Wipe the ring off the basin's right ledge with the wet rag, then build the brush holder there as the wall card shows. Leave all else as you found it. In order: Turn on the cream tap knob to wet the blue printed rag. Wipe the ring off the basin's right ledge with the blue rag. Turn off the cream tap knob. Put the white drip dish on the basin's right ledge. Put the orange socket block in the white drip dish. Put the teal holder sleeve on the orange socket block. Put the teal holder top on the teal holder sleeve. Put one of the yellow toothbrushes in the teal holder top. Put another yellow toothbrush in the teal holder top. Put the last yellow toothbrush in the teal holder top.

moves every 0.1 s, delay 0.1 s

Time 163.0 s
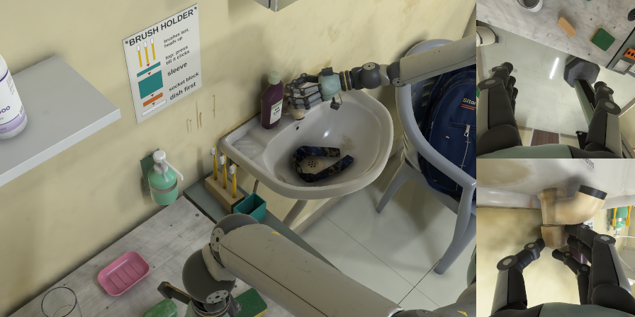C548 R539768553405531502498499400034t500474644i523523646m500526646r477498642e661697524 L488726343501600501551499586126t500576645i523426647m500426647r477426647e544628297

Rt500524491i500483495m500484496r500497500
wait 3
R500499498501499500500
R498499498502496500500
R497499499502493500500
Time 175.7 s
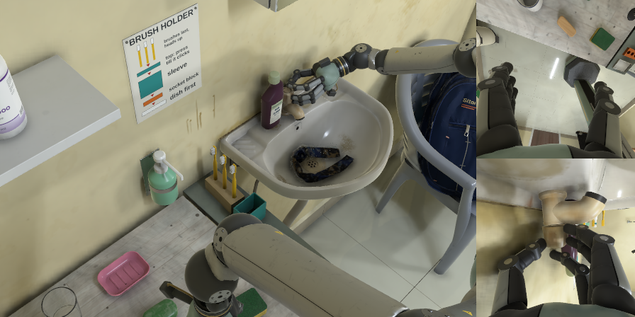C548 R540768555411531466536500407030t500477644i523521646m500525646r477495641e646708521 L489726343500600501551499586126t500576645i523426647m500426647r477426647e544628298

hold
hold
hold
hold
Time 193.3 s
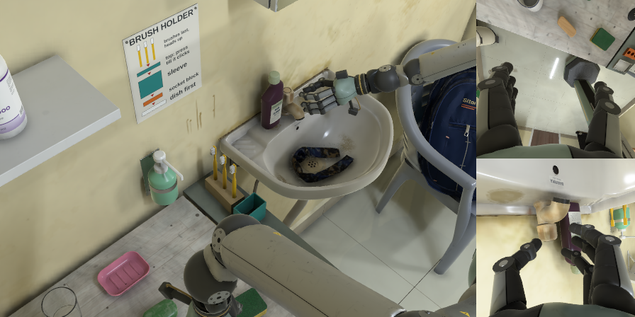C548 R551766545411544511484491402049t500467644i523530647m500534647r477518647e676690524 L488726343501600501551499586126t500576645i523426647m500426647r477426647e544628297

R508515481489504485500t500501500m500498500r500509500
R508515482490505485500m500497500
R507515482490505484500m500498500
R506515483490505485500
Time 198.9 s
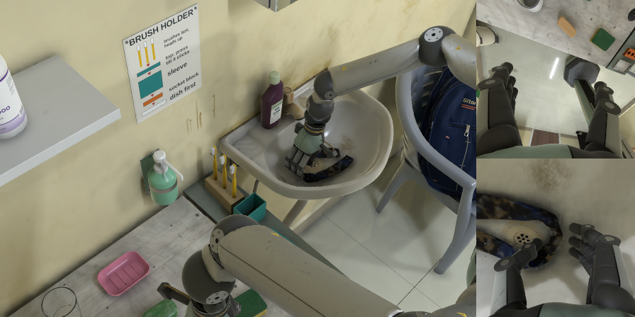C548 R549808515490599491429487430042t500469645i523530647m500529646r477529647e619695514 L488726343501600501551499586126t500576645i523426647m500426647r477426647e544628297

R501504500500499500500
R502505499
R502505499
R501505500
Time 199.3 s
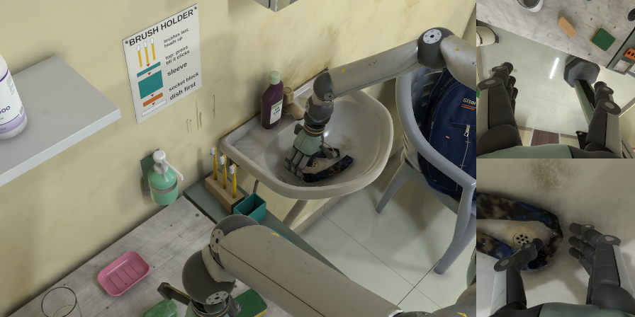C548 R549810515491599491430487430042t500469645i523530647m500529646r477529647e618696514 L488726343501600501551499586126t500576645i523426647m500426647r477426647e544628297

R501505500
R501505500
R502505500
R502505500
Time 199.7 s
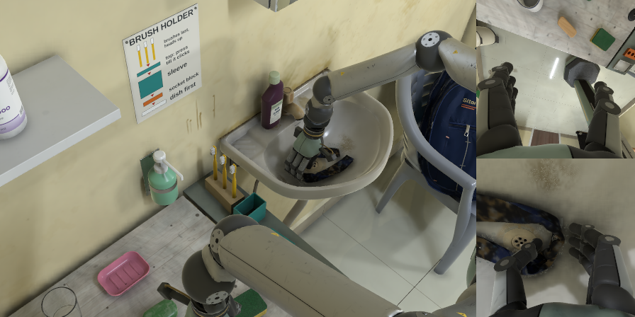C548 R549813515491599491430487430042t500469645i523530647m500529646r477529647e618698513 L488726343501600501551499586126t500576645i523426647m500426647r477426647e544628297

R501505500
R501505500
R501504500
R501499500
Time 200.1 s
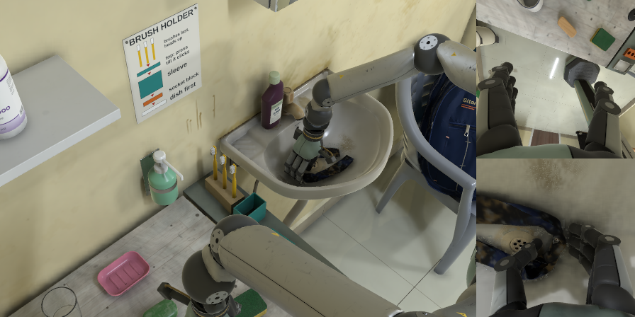C548 R549815515491599491430487430042t500469645i523530647m500529646r477529647e617699512 L488726343501600501551499586126t500576645i523426647m500426647r477426647e544628297

hold
hold
hold
hold
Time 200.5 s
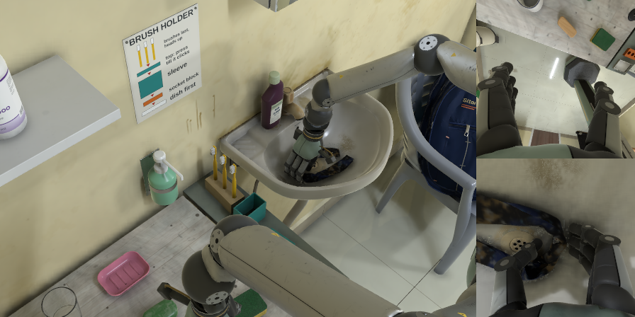C548 R549815515491599491430487430042t500469645i523530647m500529646r477529647e617699512 L488726343501600501551499586126t500576645i523426647m500426647r477426647e544628297

Ri500500499
hold
hold
hold
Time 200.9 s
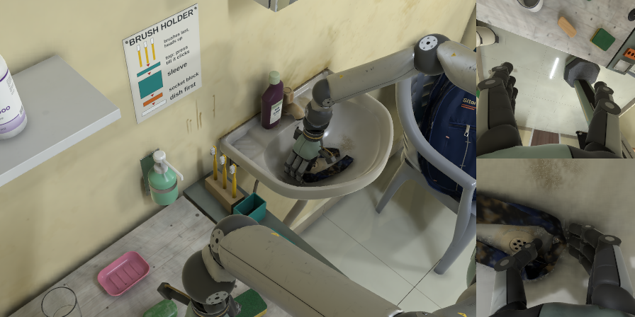C548 R549815515491599491430487430042t500469645i523529646m500529646r477529647e617699512 L488726343501600501551499586126t500576645i523426647m500426647r477426647e544628297

hold
Rr500499499
Rt500504500i500497501m500497500r500496500
Rt500505500i500496500m500496500r500495500
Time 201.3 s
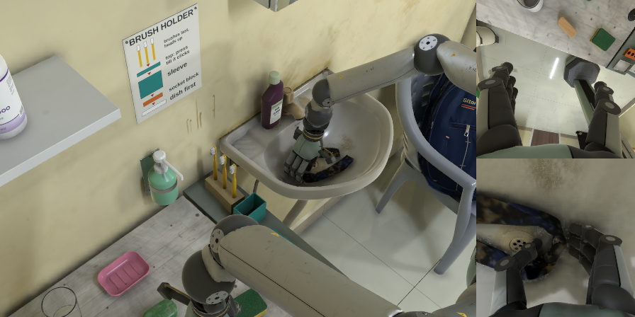C548 R549815515491599491430487430042t500469645i523530646m500529646r477529647e617699512 L488726343501600501551499586126t500576645i523426647m500426647r477426647e544628297

Rm500496500
Rt500505500i500495500m500496500r500495500
Rt500505500i500496500m500496500r500495500
Ri500496500m500496500r500495500
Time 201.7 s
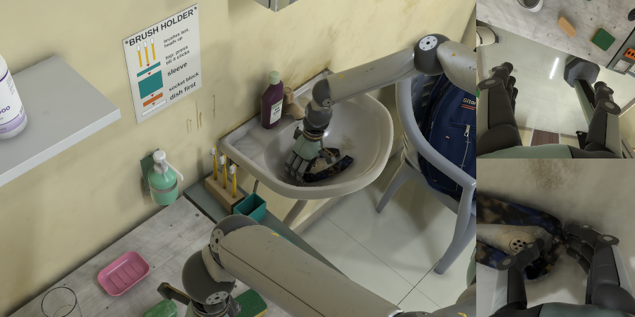C548 R549815515491599491430487430034t500473645i523526646m500525646r477524647e617699512 L488726343501600501551499586126t500576645i523426647m500426647r477426647e544628297

Rt500505500i500496500m500496500r500495500
Rt500505500i500496500m500496500r500495500
Ri500496500m500496500r500495500
Rt500504500i500496500m500496500r500495500
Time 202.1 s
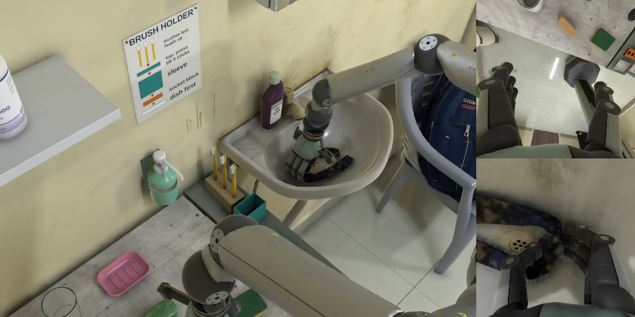C548 R549815515491599491430487430024t500478645i523521646m500521646r477519647e617699512 L488726343501600501551499586126t500576645i523426647m500426647r477426647e544628297

Rt500504500i500496500m500496500r500495500
Rt500504500i500496500m500496500r500495500
Rt500504500i500496500m500496500r500495500
Rt500504500i500496500m500496500r500495500
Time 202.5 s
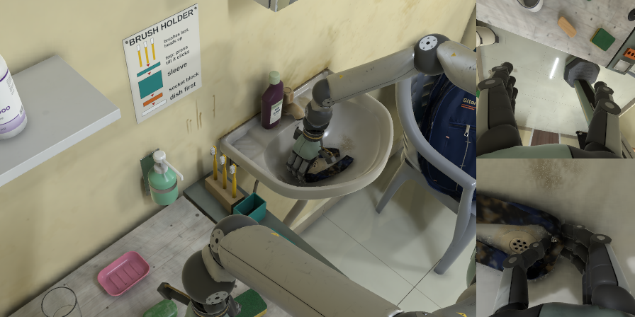C548 R549815515491599491430487430016t500483645i523517646m500516646r477513647e617699512 L488726343501600501551499586126t500576645i523426647m500426647r477426647e544628297

Rt500504500i500496500m500496500r500495500
Rt500504500i500496500m500496500r500495500
Rt500504500i500496500m500496500r500495500
Rt500505500i500495500m500495500r500494500
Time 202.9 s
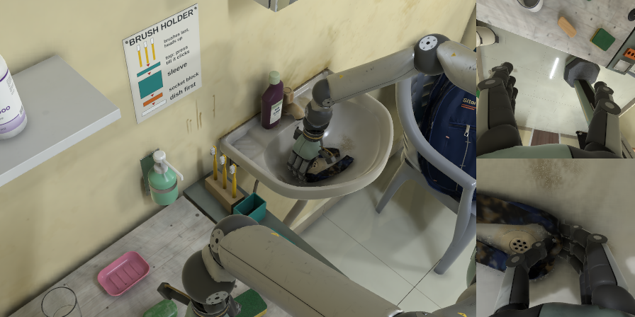C548 R549815515491599491430487430007t500487645i523512646m500512646r477508647e617699512 L488726343501600501551499586126t500576645i523426647m500426647r477426647e544628297

Rt500505500i500495500m500495500r500494500
Rt500505500i500495500m500495500
Rt500505500i500495500m500494500
Rt500506499i500495500m500493499
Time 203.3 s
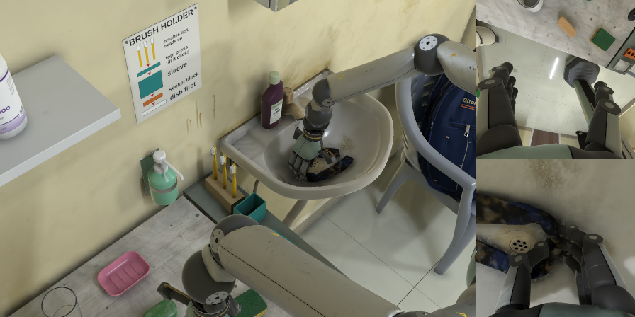C548 R549815515491599491430487430001t500490645i523507647m500509647r477502647e617699512 L488726343501600501551499586126t500576645i523426647m500426647r477426647e544628297

Rt500502499i500495500m500495499
Rt500504498i500499499m500495498r500498499
Rt500508497i500498499m500493497r500497499
Rt500511495i500497498m500491496r500495498
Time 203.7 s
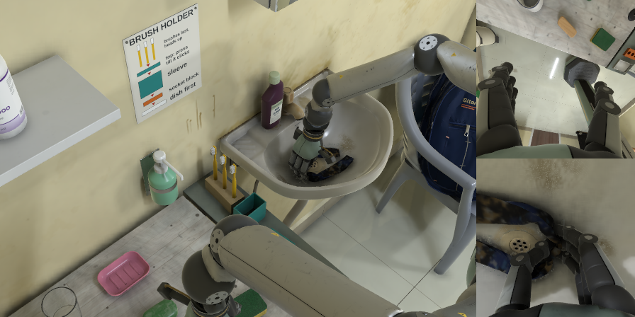C548 R549815515491599491430487430001t500490646i523503647m500509648r477501647e617699512 L488726343501600501551499586126t500576645i523426647m500426647r477426647e544628297

Rt500512495
Rr500497498
hold
Rt500511495
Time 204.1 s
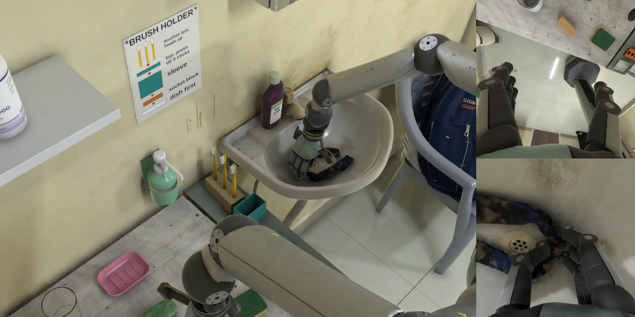C548 R549815515491599491430487430001t500492646i523501645m500510648r477497645e617699512 L488726343501600501551499586126t500576645i523426647m500426647r477426647e544628297

R504495502
R507489506
R511478514
R517467522501500501500
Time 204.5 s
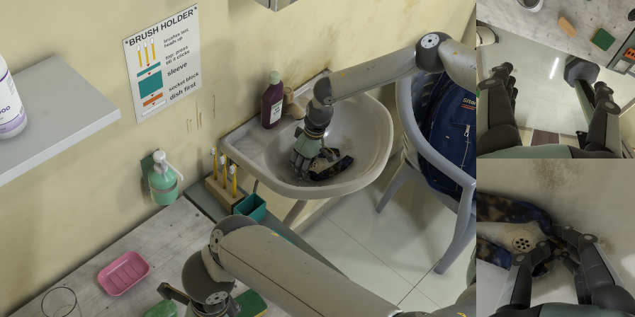C548 R550813516491599491430487430000t500492646i523501645m500510648r477496644e619698513 L488726343501600501551499586126t500576645i523426647m500426647r477426647e544628297

R520460527501500502500
R522458529
R520457530500500501500
R517456531501500501500e519475507
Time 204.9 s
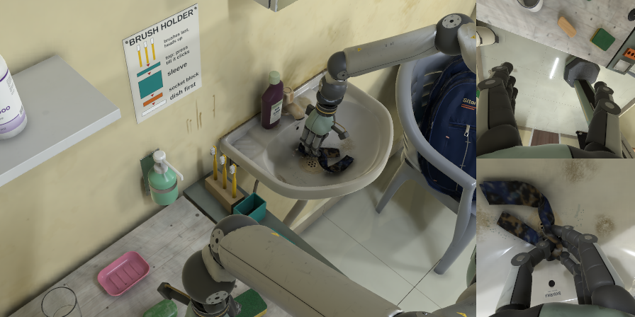C548 R558797527489599492430486430000t500492646i523500645m500510648r477496644e630688520 L488726343501600501551499586126t500576645i523426647m500426647r477426647e544628297

R512459534501500501500
R508462538501500501500
R502471543
R494482548500500501500
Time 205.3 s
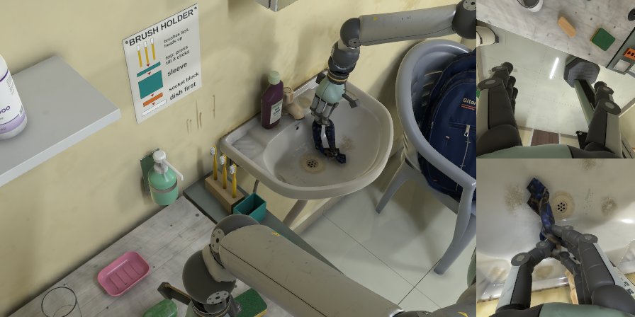C548 R563780542487599493431486429000t500492646i523500645m500510648r477496644e638679522 L488726343501600501551499586126t500576645i523426647m500426647r477426647e544628297

R488494546500500501500
R486504541501501501500
R488508530502500501500e456518479
R493510516502500501500e472517484
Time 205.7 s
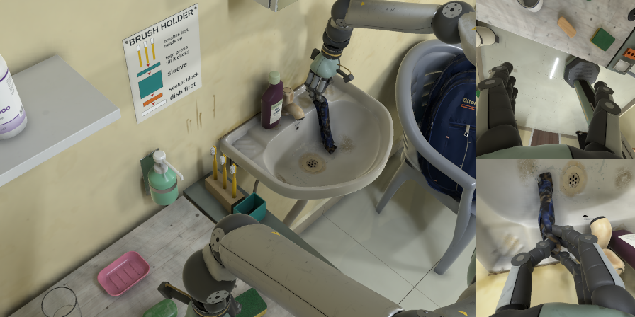C548 R559777562485599493430484430000t500492646i523500645m500510648r477496644e622682517 L488726343501600501551499586126t500576645i523426647m500426647r477426647e544628297

R498507506
R501504501
R502502501
R502501500
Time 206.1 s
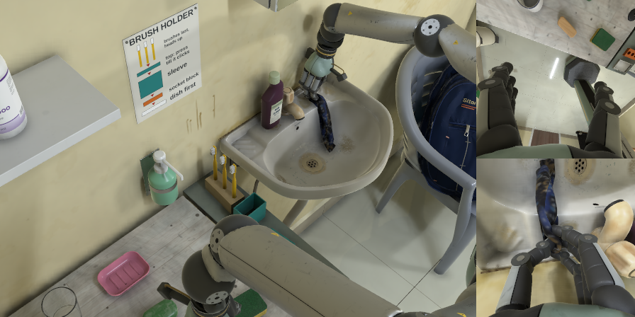C548 R556780567484599494431485430000t500492646i523500645m500510649r477496644e615686513 L488726343501600501551499586126t500576645i523426647m500426647r477426647e544628297

hold
hold
hold
hold
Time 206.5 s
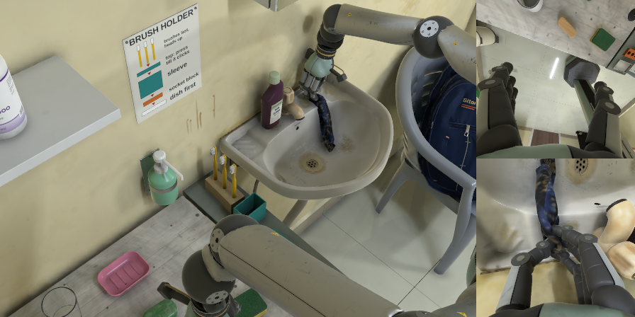C548 R556781567484599494431485430000t500492646i523500645m500510649r477496644e615687513 L488726343501600501551499586126t500576645i523426647m500426647r477426647e544628297

hold
R503498498
hold
hold
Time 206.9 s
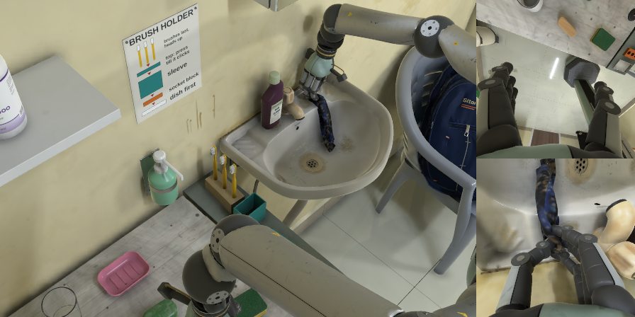C548 R556781567484599494431485430000t500492646i523500645m500510649r477496644e615687513 L488726343501600501551499586126t500576645i523426647m500426647r477426647e544628297

hold
hold
hold
hold
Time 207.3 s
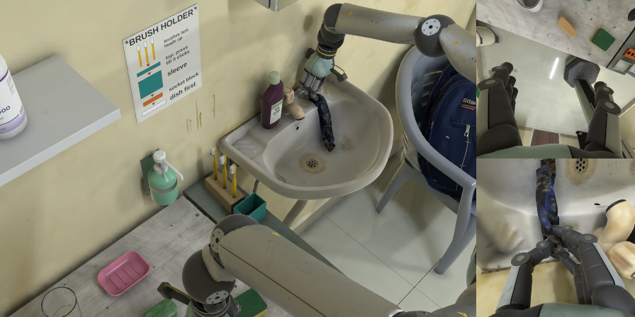C548 R557780567484599494431485430000t500492646i523500645m500510649r477496644e615686513 L488726343501600501551499586126t500576645i523426647m500426647r477426647e544628297

hold
hold
hold
hold
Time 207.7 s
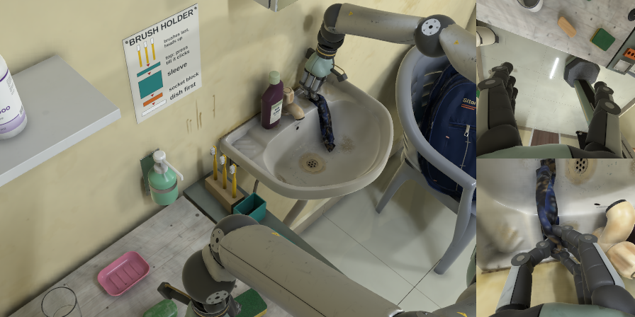C548 R557780567484599494431485430000t500492646i523500645m500510649r477496644e615686513 L488726343501600501551499586126t500576645i523426647m500426647r477426647e544628297

hold
hold
hold
hold
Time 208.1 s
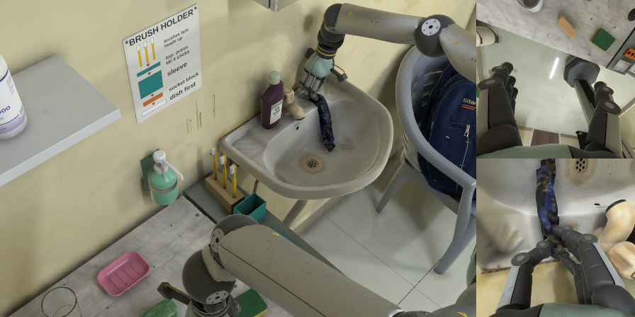C548 R557780567484599494431485430000t500492646i523500645m500510649r477496644e615686513 L488726343501600501551499586126t500576645i523426647m500426647r477426647e544628297

hold
hold
hold
R498501494
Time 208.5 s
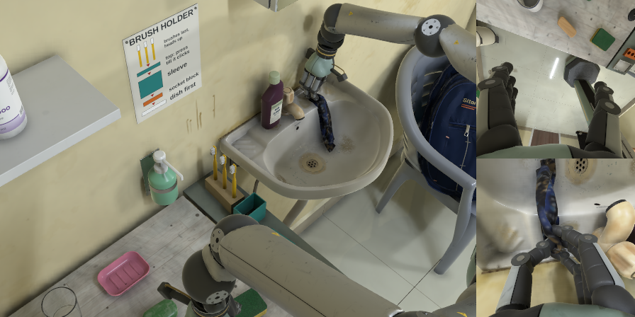C548 R557780567484599494431485430000t500492646i523500645m500510649r477496644e615686513 L488726343501600501551499586126t500576645i523426647m500426647r477426647e544628297

R493504489500499500500
R490505485
R490504485
R497503492
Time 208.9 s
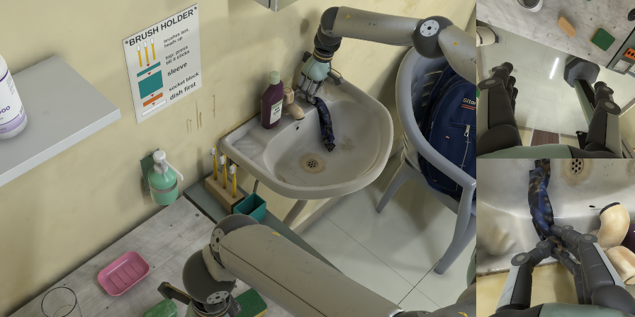C548 R553782564484599494431485429000t500492646i523500645m500510649r477496644e614687512 L488726343501600501551499586126t500576645i523426647m500426647r477426647e544628297

R507503503
R514503510
R516503512
R509503505
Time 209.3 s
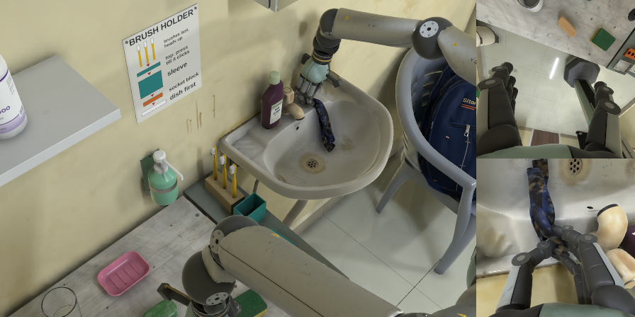C548 R554783564484599494431485429000t500495644i523500645m500512649r477496644e614687512 L488726343501600501551499586126t500576645i523426647m500426647r477426647e544628297

R499503495
R492503488
R490503485
R496503492
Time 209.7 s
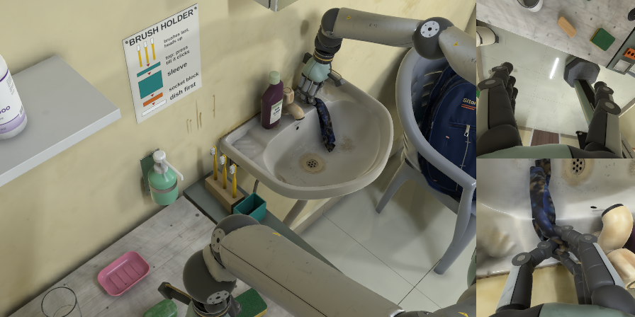C548 R554783564484599494431485429000t500495644i523500645m500513649r477496644e614688512 L488726343501600501551499586126t500576645i523426647m500426647r477426647e544628297

R506503503
R513503509
R516504512
R509504507503500503500
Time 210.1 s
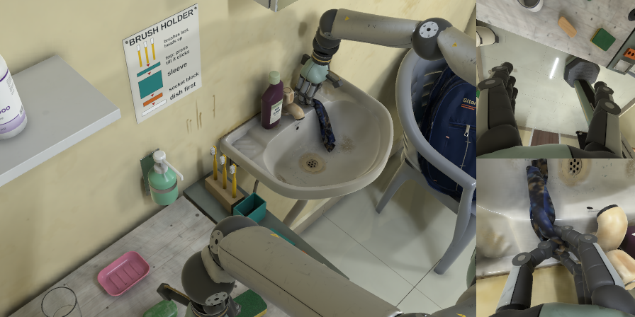C548 R554783563484599494431485429000t500496644i523500645m500513649r477496644e614688512 L488726343501600501551499586126t500576645i523426647m500426647r477426647e544628297

R498503498508500507500
R490503493511500509500
R486503491512500510500
R490502498512500510500
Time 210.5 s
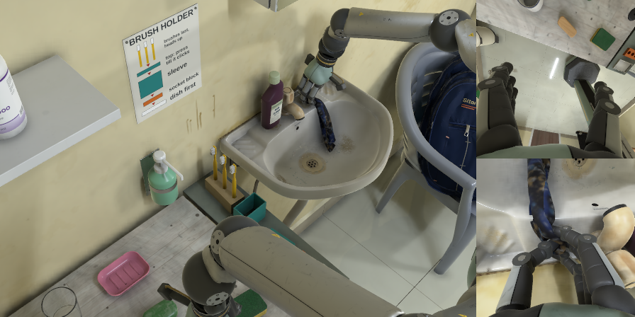C548 R553783564477597503432486428000t500496644i523496642m500513649r477496644e627685519 L488726343501600501551499586126t500576645i523426647m500426647r477426647e544628297

R500502508512501511500
R508503515512501511500
R512503517512501510500
R507504510509501507500
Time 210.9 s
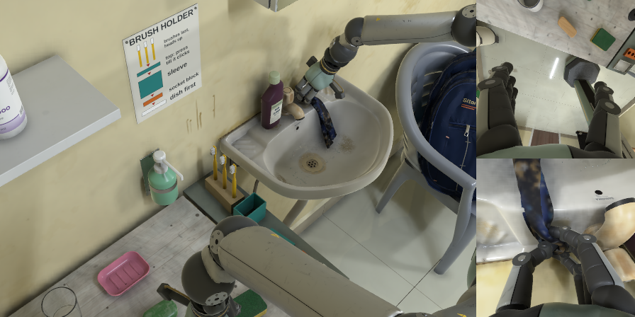C548 R551782566463591520434489426000t500496644i523496642m500513649r477496644e641686523 L488726343501600501551499586126t500576645i523426647m500426647r477426647e544628298

R498504499504500504500
R491505491
R488504488
R495503493
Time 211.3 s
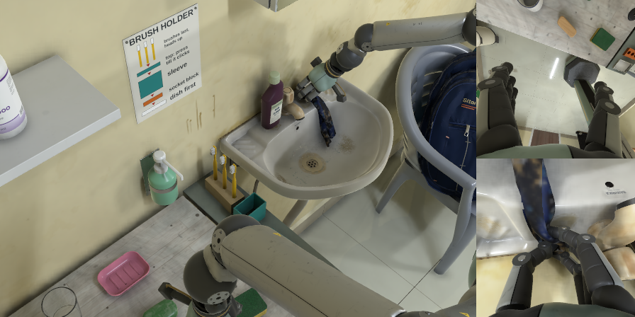C548 R551782567457586527434491426000t500496644i523493640m500513649r477496644e645687524 L488726343501600501551499586126t500576645i523426647m500426647r477426647e544628298

R506503503
R513503510
R516503514
R510505508
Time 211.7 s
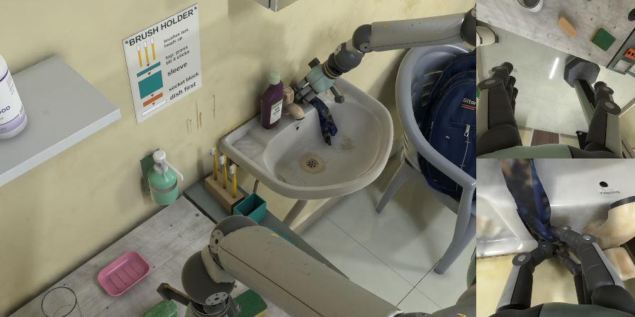C548 R550781566457586527434490425000t500496644i523498643m500513649r477496644e646687524 L488726343501600501551499586126t500576645i523426647m500426647r477426647e544628297

R499505498
R492505490
R490504487
R496504493
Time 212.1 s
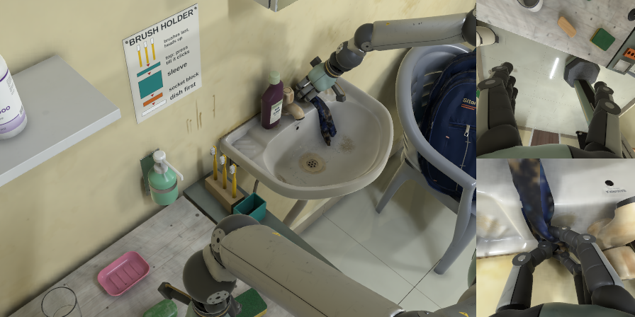C548 R550782567457586527434490426000t500496644i523494641m500513649r477496644e646687524 L488726343501600501551499586126t500576645i523426647m500426647r477426647e544628298

R506503503
R514503511
R516504514
R509505507
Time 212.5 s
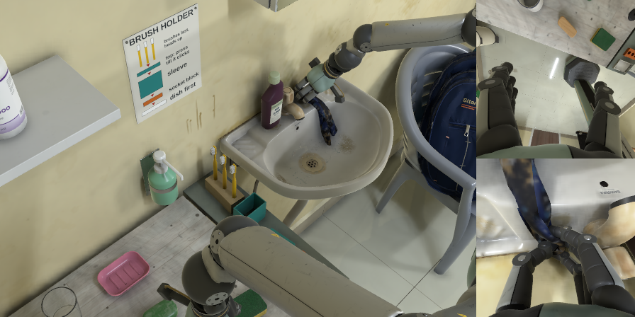C548 R550781567457586527434490425000t500496644i523498643m500513649r477496644e646687524 L488726343501600501551499586126t500576645i523426647m500426647r477426647e544628297

R500506498
R493505490
R490505487
R495504492
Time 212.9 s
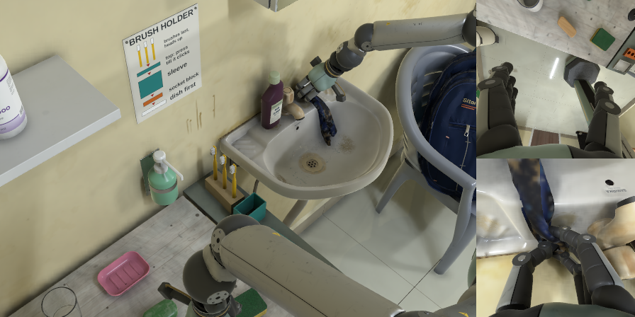C548 R550781567457586527434490426000t500496644i523495642m500513649r477496644e646687524 L488726343501600501551499586126t500576645i523426647m500426647r477426647e544628298

R506503503
R513503510
R516504514
R513505511
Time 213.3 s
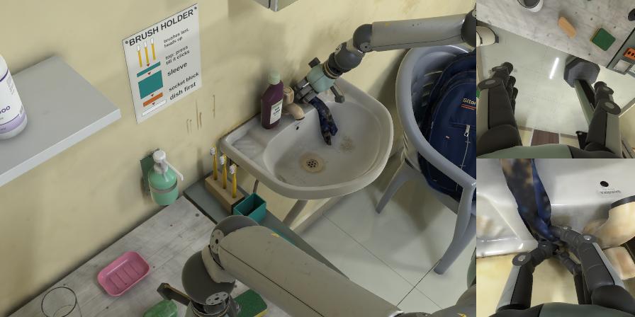C548 R550781566457586527434490425000t500496644i523498643m500513649r477496644e646687524 L488726343501600501551499586126t500576645i523426647m500426647r477426647e544628297

hold
R505506503
hold
hold
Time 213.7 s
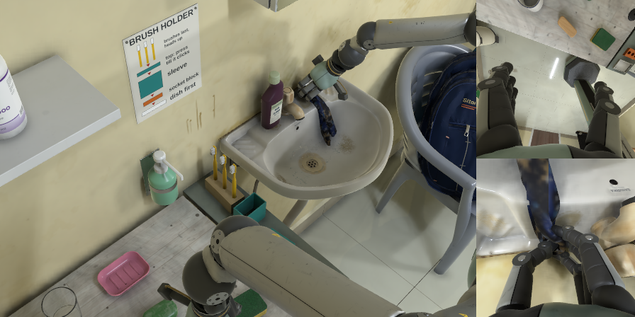C548 R552781569457586527434490425000t500496644i523501644m500513649r477496644e648688525 L488726343501600501551499586126t500576645i523426647m500426647r477426647e544628298

hold
hold
hold
R506496498500500499500
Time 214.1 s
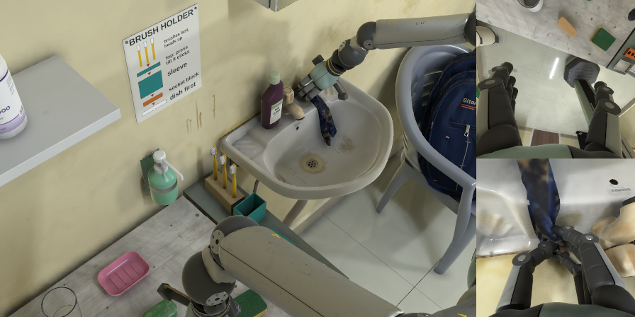C548 R552781569457586527434490425000t500496644i523501644m500513649r477496644e648688525 L488726343501600501551499586126t500576645i523426647m500426647r477426647e544628298

R511492493500500497500
R515490482497501494500t500505498
R520491470493501489500t500502499i500501501m500488496r500502501
R521494462491501485500i500502501
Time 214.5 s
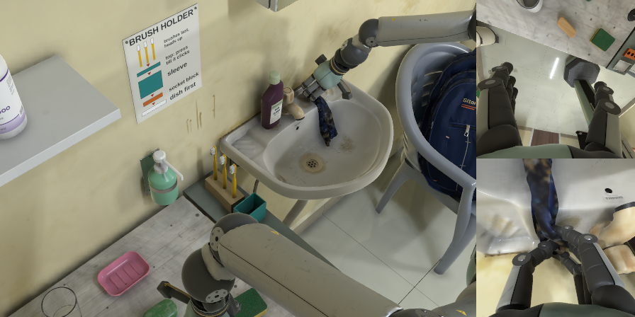C548 R556779565461589525433492426000t500496644i523500645m500513649r477496644e651685525 L488726344501600500551499586126t500576645i523426647m500426647r477426647e544628298

R521497460491501484500t500503499
R521499460491502483500t500505498i500501500m500488496
R520499463491502484500i500499500r500499500e478492496 Le498500503
R515499472492501488500t500506497i500498499m500487495e482493497
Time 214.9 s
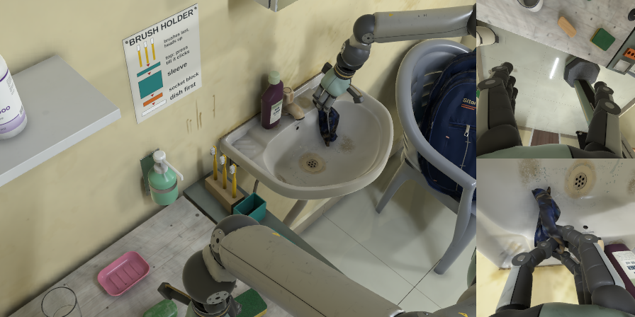C548 R566778549482597514431497428000t500495644i523502646m500513650r477497645e647682524 L488726343501600501551499586126t500576645i523426647m500426647r477426647e544628297

R511500483495501492500t500507497r500498499
R507500491t500506497i500499499
R504500495498500498500t500503499i500501501m500489496r500501501
R501499498499500499500i500502501r500502501
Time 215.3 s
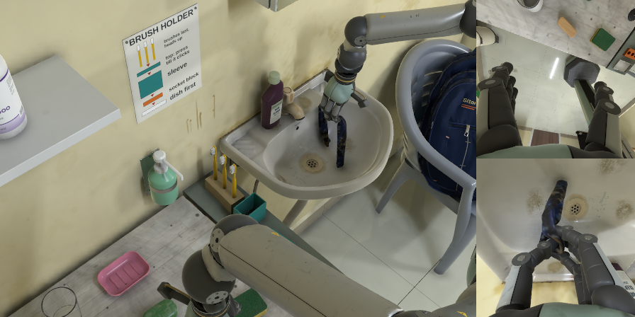C548 R570778540495600506429501429000t500495644i523500645m500513650r477496645e642680524 L488726343501600501551499586126t500576645i523426647m500426647r477426647e544628297

R500499499
Rt500503499
hold
hold
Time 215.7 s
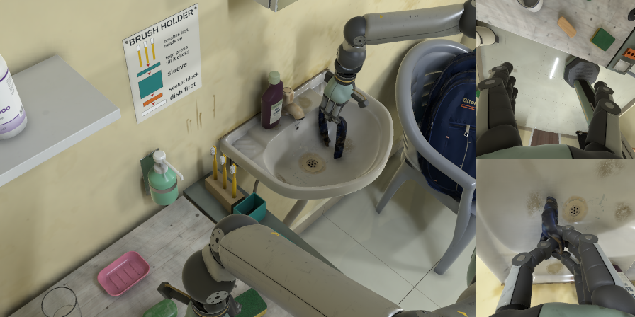C548 R570778540496600506429501429000t500495644i523502646m500512650r477498646e642680523 L488726343501600501551499586126t500576645i523426647m500426647r477426647e544628297

hold
R501499500
hold
hold
